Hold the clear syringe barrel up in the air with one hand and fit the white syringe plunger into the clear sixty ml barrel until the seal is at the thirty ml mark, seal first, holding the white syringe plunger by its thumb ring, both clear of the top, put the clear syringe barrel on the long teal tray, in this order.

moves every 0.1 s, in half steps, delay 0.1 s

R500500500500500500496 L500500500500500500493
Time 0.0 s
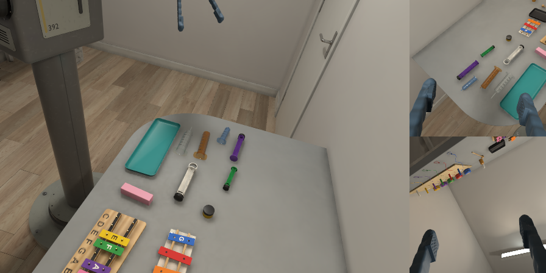C540 R374620312588507453547472584124e302638422 L509576479541573445410523464124e493569587

R512502508498498504500 L499512493497502501500
R529504519496496512488 L498530481496508500479
R558508535494492522500 L498560463493514501500
R586512551489488530482 L498586445490520502464
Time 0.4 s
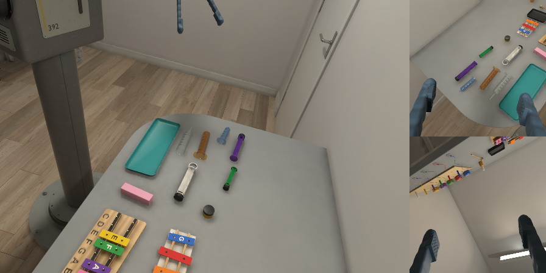C540 R378620315589511455546476585112e301637422 L509580477538572442408522467111e493572588

R605516563489484537500 L497604434487524505500
R612516571487482540493 L495614428487526505486
R614516572486480542500e472464448 L496616427484528505500
R613516574487478540492 L494618426484528505485
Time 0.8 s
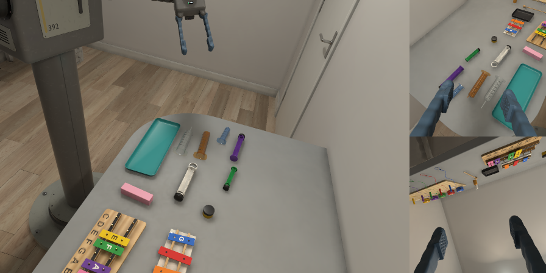C540 R395623325588528462542492591097e296632417 L509597466528569433404518479074e492582587

R614516572487476540500 L496618427485530508500
R613516574488476539492 L496620427485528508485
R616516573488474539500 L497618425487528509500
R616514573489472537492 L494620426487528509500
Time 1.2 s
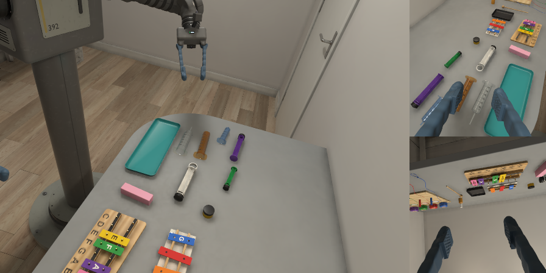C540 R414626337585544471529507595081e295626401 L508617453513564424401512493045e491594584

R614514572489470537500 L496618427486530511500
R613516574489470537492 L496620427488530512500
R611516573489468535500 L496618427488528512500
R610516572490468533500 L495616428489528513500
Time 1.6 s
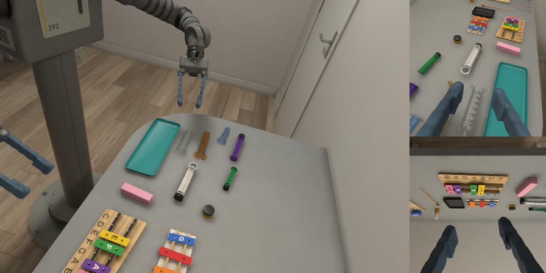C540 R434628349578560481510517598065e305616374 L507636441495559419401505510045e491607575

R598512564492470530492e606382343 L494600439490524511500
R582510551493474523500e599380371 L499570457494518508500
R563510540495478520500e590410408 L498546472
R555510534496480518493 L500530482499506502500
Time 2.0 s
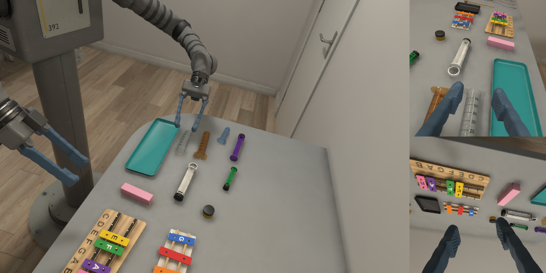C540 R448630359570570490492522597057e322599351 L507650433482555418402500521045e490615565

R564510538497478519500e609528469 L499520488499504502500
R582512551497474521500e641558480 L499512493
R598512564497468523492e668560485
R608512571497464525500e685542491
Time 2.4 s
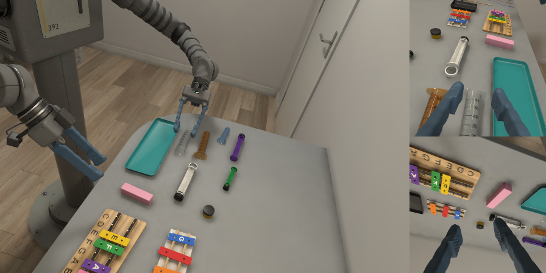C540 R460633366563578497477522595042e342605346 L506652431480554418403500523045e490617563

R612514575496460527500e688524499
R614516576496458527500
R612518575498458526500
R610520574499458524500
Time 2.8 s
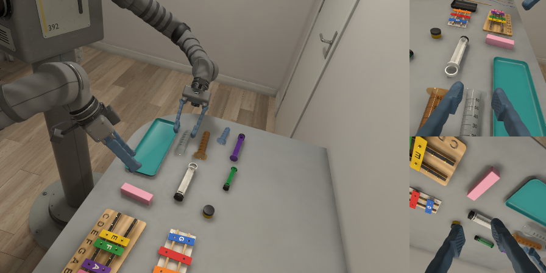C540 R479636378549587508453518586042e373608347 L506652431481555418403500523045e490617563

R610524572502458523500
R610528572503458521500
R608534571503458521500
R606542570504458520500e642478570
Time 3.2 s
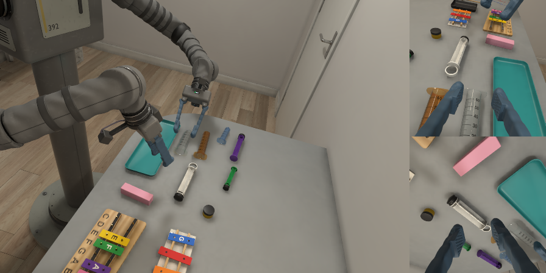C540 R497640390533592520432509572042e399603354 L506652431481555418403500523045e490617563

R594544562505462518500e624482574
R574542550505470512500
R549532531504480506500
hold
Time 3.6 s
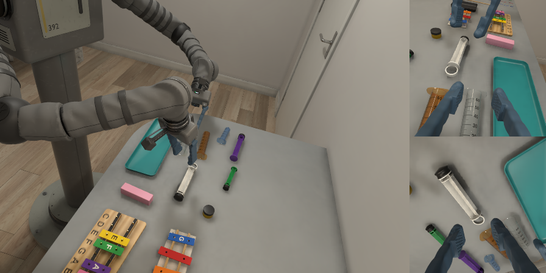C540 R510647399520594528419500558042e416601364 L506652432481555418403500523045e490617563

R511510505
hold
R500502500500500500500
R500500500
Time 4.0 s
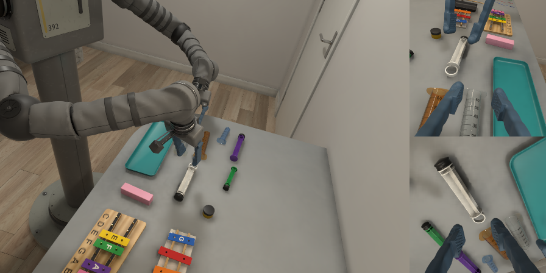C540 R511648399519594528418500557042e418601366 L506652432481555418403500523045e490617563

hold
L501502498
L499520493
L499540484
L496562476
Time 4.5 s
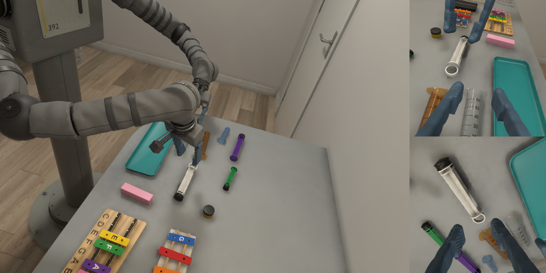C540 R511648399519594528418500557042e418600366 L506655431481555418403500523045e490618562

L496570471
L496562476
L497546483
L498526490
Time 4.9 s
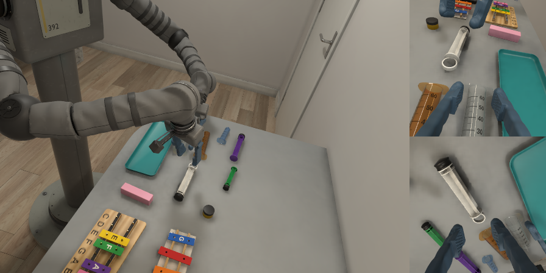C540 R512648399519594528418500557042e418600366 L506665427480554418403500523045e488623557

hold
hold
L500502500500500500460
L500502500500500500460
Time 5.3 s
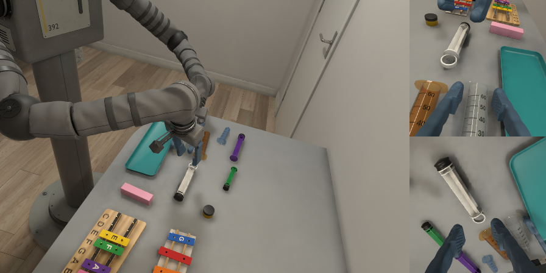C540 R512648399519594528418500557042e418600366 L506666426480554418403500523045e488623557

L500500500500500500460
L500500500500500500462
hold
hold
L500478500
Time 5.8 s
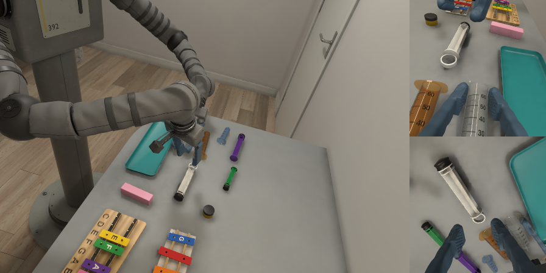C540 R511648399519594528418500557042e418600366 L506667426480554418403500523030e488623556

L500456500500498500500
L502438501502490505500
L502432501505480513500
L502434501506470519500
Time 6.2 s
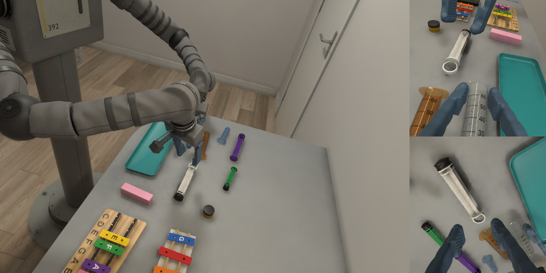C540 R511648399519594528418500557042e418600366 L506659426483555418402497518030e490620558

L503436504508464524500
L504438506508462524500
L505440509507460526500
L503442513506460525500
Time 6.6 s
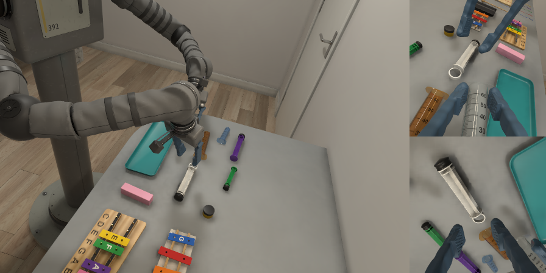C540 R512648399519594528418500557042e418600366 L506648427493557418401483497030e491617561

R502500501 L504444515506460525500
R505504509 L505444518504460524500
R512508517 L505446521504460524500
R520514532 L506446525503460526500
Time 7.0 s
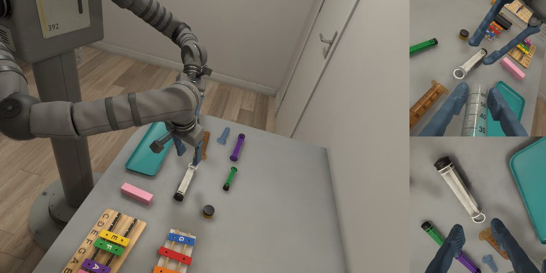C540 R512648400519594528418500557042e419601366 L507639430503559419408470475030e491616563

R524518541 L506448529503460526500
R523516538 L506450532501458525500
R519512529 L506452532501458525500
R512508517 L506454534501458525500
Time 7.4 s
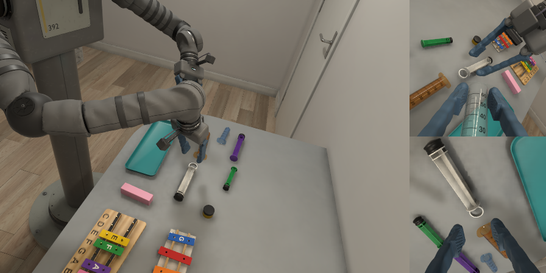C540 R516651406519594528417500557042e422601371 L508631435513561422421458454030e491615565

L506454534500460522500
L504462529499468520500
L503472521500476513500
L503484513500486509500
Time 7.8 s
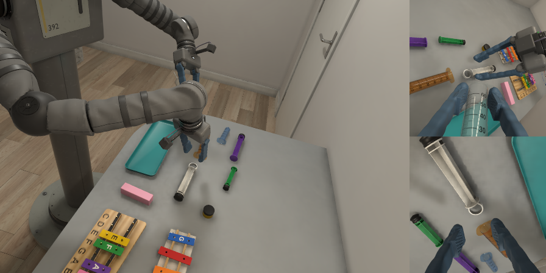C540 R517652407519594528418500557042e423602372 L509624440521563425437450441030e491613566

hold
hold
hold
hold
R502516501
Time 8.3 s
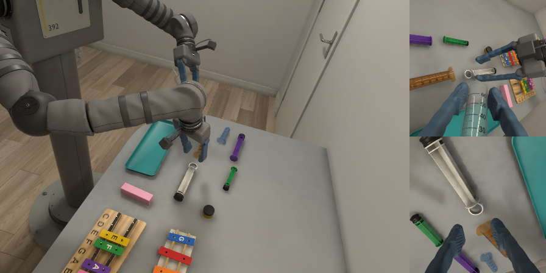C540 R517652407519594528418500557042e423602372 L509623440522563426440449439030e491613566

R503534504
R504552506
R505558507
R505562507
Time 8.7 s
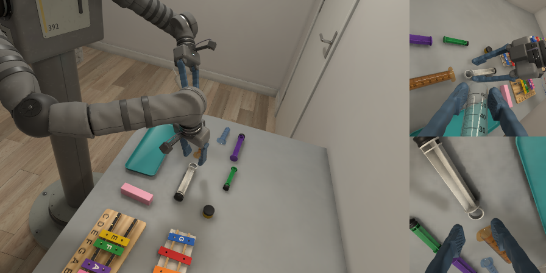C540 R517658408519594528418500557042e423604373 L509623440522563426440449439030e491613566

R505562507
R504552506
R503536504e499522515
R502520501
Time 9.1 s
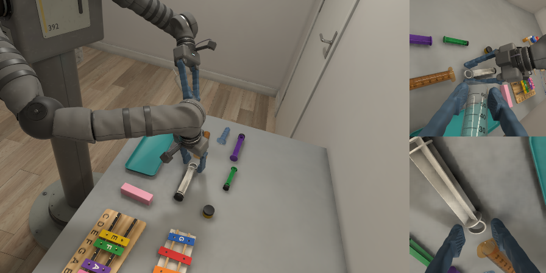C540 R518667409519594528417500556042e423608376 L509623440522563426440449439030e491613566

hold
hold
R500500500500500500460
R500500500500500500460
R500500500500500500460
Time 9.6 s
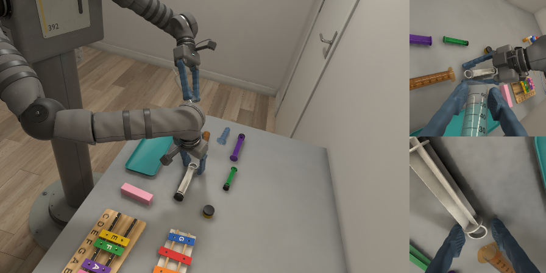C540 R518668409519594528418500557042e423609377 L509623440522563426440449439030e491613566

hold
R500500500500500500465
hold
hold
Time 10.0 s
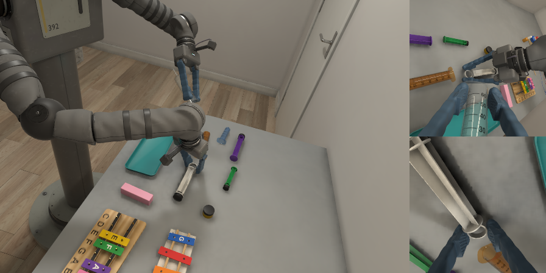C540 R518668409519594528418500557028e423609377 L509623440522563426440449439030e491613566

hold
R500488500
R501474498 L500500500499498497500
R504456497503508499500 L500500500497496496500
R505442494504516500500 L500498500496496496500
R510436494509528500500 L501498498494496495500
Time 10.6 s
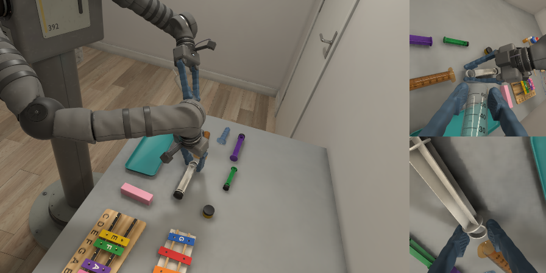C540 R518664409520594528419500558028e423607375 L509623440524562425440449438030e491614567

R515434492513538502500 L503498499494496495500
R520444492515544501500 L503500499494494495500
R523450494517548502500 L500500500495494493500
R524460492518548500500e495498493 L500500500495494493500
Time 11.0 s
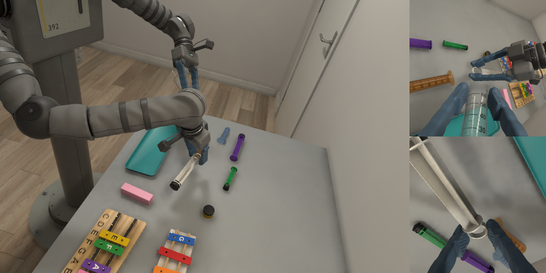C540 R521654408526592530433495574028e422606374 L509623440528559424440448438030e489615568

R525466494518546500500 L500498500495496493500
R525474494520546501500 L500500500496496496500
R523480494520546501500
R523484494522546500500
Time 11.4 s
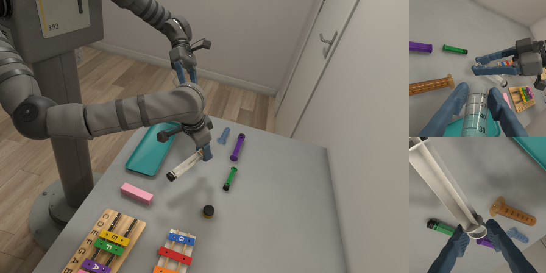C540 R525648407534589531455486588028e422607373 L509623440532556423440449438030e488617568

R523484494522546500500e492512498
R522486495522546500500e492510498
R522488495524544501500e492514503
R520490496524544501500
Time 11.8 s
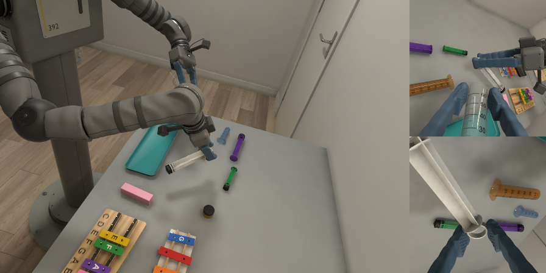C540 R529646406542585532479474594028e420609374 L509623440532555423440449438030e488617568

R520490496526542502500
R520490496526542502500e490516502
R518490495528542503500e490514502
R518490495529542501500e489518504
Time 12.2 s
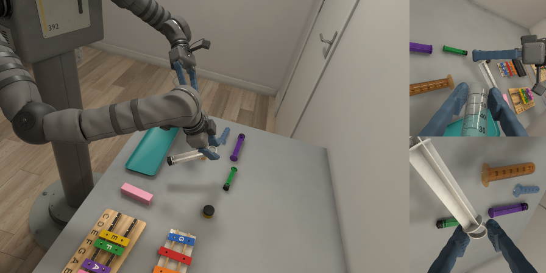C540 R532644405549580534502460592028e419612375 L509623440532555423440449438030e488617568

R515490496530542502500
R515490496530540502500
R515490496530540502500
R515490496530540502500e490520506
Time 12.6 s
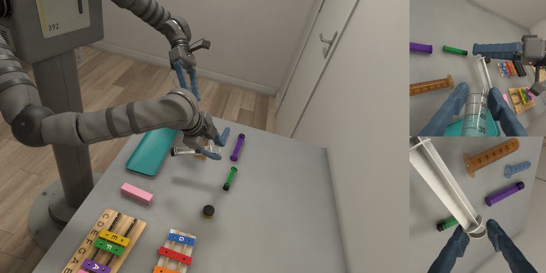C540 R534642404556575535523446581028e417616376 L509623440532555423440449438030e488617568

R514490498532540502500e489516504
R514488498532538502500e490518506
R514488498535536502500
R512486499535536502500
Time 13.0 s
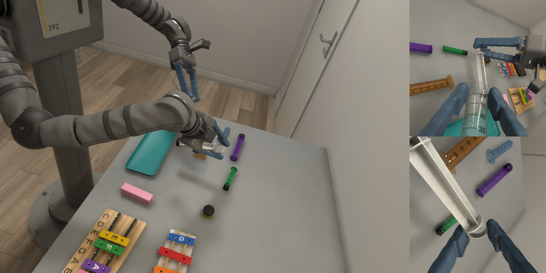C540 R537641404563570534540433562028e416619378 L509623440532555423440449438030e488617568

R512486499537536502500e489524513
R508486502537536502500e488518507
R505484503537534502500
R501484503538532503500
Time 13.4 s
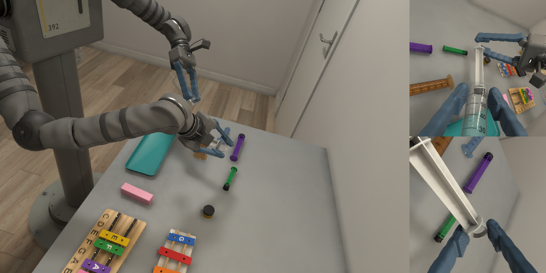C540 R539638404569564535552423538028e414623379 L509623440532555423440449438030e488617568

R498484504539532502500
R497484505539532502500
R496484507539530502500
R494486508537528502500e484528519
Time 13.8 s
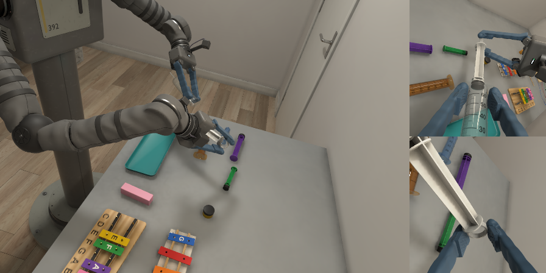C540 R538636405575557535557419510028e411628383 L509623440532555423440449438030e488617568

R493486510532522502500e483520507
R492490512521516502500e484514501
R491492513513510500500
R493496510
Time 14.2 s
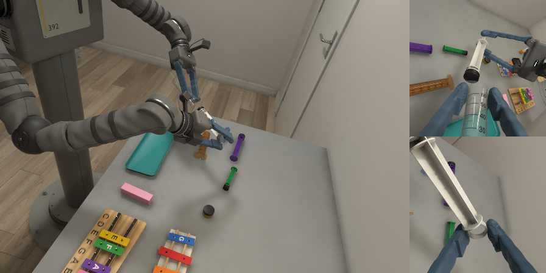C540 R537633406578552535558419489028e409631384 L509623440532555423440449438030e488617568

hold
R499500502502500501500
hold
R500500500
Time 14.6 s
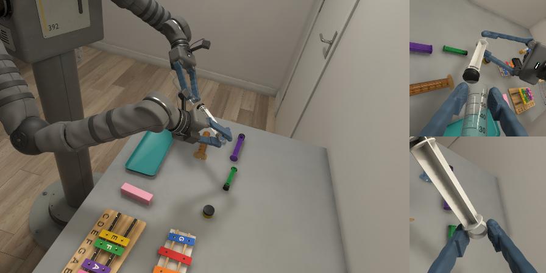C540 R537633407579551534558420486028e408632385 L509623440532555423440449438030e488617568

hold
R499500502502498501500
R496500504504494502500
R495498506504490500500
R494498508506486501500
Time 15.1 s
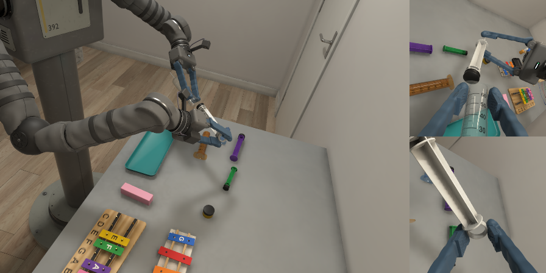C540 R536633408578551536559420486028e408631384 L509623440532555423440449438030e488617568

R496498509506486501500
R496498509506488501500
R495498506504492502500
R495498506
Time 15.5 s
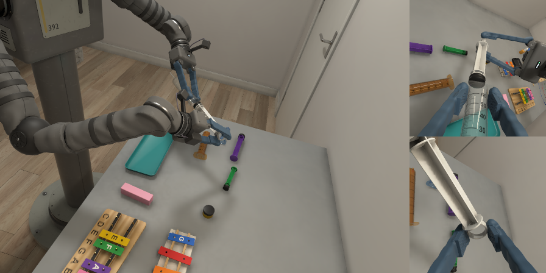C540 R536633409575550544560421488028e409630383 L509623440532555423440449438030e488617568

R495498506
R494498508
R493498510
R490498511
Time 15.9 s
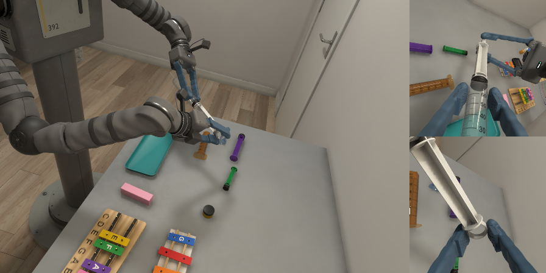C540 R535632410574550545560421489028e408630383 L509623440532555423440449438030e488617568

R489498513
R488498514502498501500
R488496516
R487496522 L503500499
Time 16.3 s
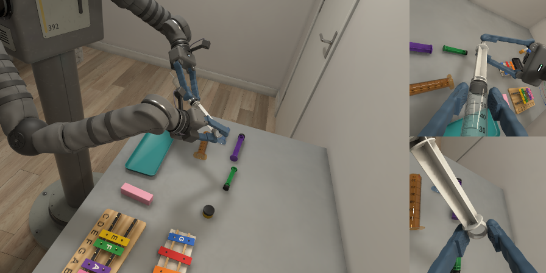C540 R533632411574550544561421488028e407631383 L509623440532556423440449438030e488617568

R484494528504496502500
R482494531
R480492537
R477492538
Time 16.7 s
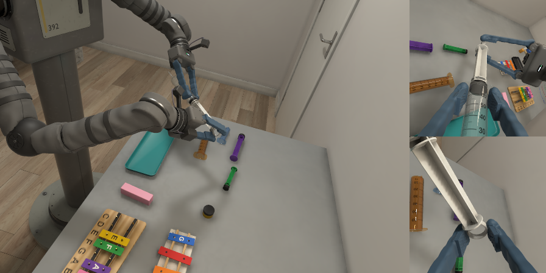C540 R532632413574551544561421488028e406632383 L508622441531556423440449438030e488617569

R476490539506494501500 L512504490
R478490540
R481492539
hold
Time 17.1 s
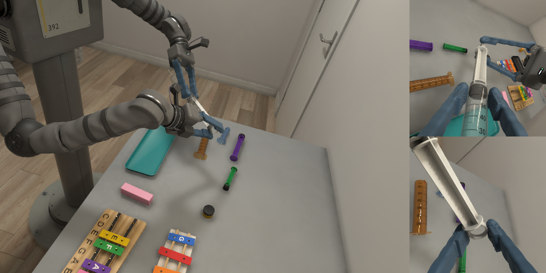C540 R530632415574550544561421488028e405633383 L507622442531556423440449439030e488616570

hold
hold
R488490530
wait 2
R484490532
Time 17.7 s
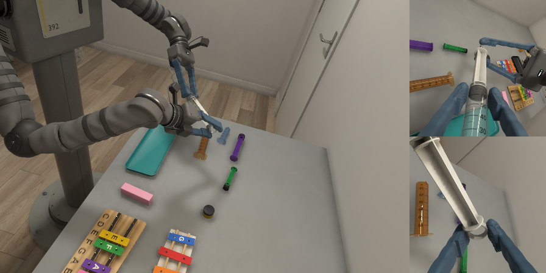C540 R529632416574550544560421488028e405633383 L507622442531556423440449438030e488616570

R482490536
R481488539
R481488539507492504500
R480488541
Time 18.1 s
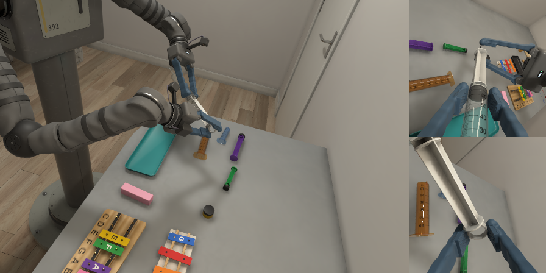C540 R528632416575551543560421488028e404634383 L507621442531556423440449439030e488616570

R479486543
R480486546 L518510482499498497500
R479486548
R479486548510490503500
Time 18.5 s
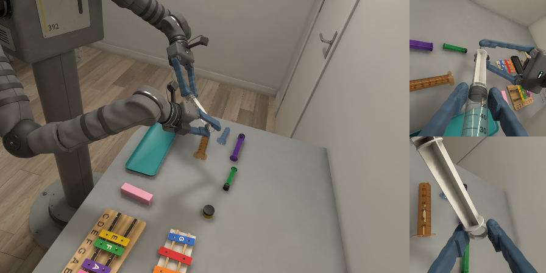C540 R528632417574551543561421488028e404634383 L507621443531556423440449439030e487616571

R478484549
R478482549
R477482551
R479480552
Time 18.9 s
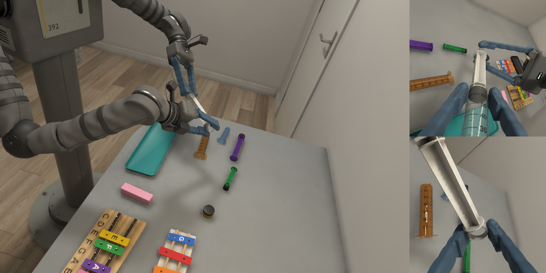C540 R527632417574551543561421488028e403634383 L506621443531556423440449439030e487615571

R478480554
R477478556510492503500
R500500500500500500500 L500500500500500500500
hold
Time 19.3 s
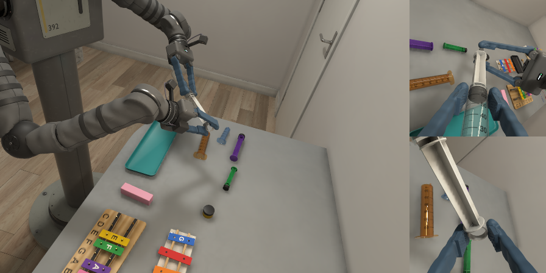C540 R526632418575551543561421489028e403634383 L506620444531556423440449438030e488615572

hold
hold
hold
R500498500506504505500
